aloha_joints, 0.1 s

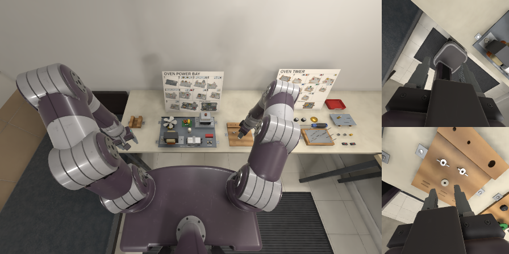R joints 23 61 19 87 1 14 -68, 431 -344 69, 0 0 -100, 70 -71 0, 38. L joints 29 15 41 113 0 12 -2, 307 327 207, 0 0 -100, 47 -88 0, 64. Torso joints 906. Base. Camera 9 -1 909, 50 0 -87, -1 -100 0
[0.511, 0.257, 0.710, 1.966, 0.002, 0.203, -0.027, 0.68, 0.398, 1.058, 0.326, 1.510, 0.015, 0.245, -1.192, 0.40, 0.906, 0.000, 0.000, 0.000]

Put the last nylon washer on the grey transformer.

[0.511, 0.257, 0.710, 1.966, 0.002, 0.203, -0.027, 0.68, 0.399, 1.068, 0.326, 1.503, 0.015, 0.243, -1.193, 0.40, 0.906, 0.000, 0.000, 0.000]
